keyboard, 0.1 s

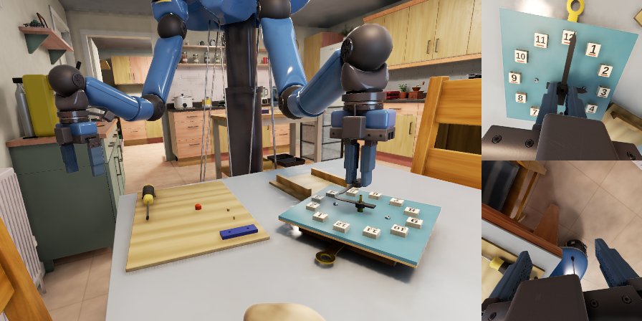R -420 164 651, 0 100 0, -91 0 42, 94. L 211 153 452, -1 100 -3, -71 2 70, 16. Base. Camera 267, -1 24 97, 100 5 0

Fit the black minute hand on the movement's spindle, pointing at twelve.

L> d4 f2 s1 x16
